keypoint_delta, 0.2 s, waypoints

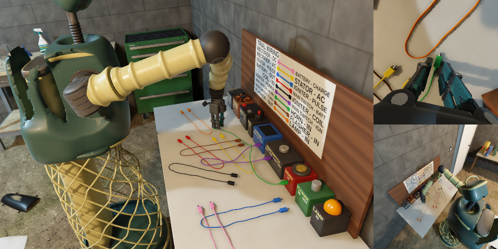R 106 817 1348, 0 100 1, 60 -1 80, 25. Base. Camera 850, -4 51 86, 100 9 0

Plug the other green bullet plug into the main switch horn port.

R500506500 B500500500
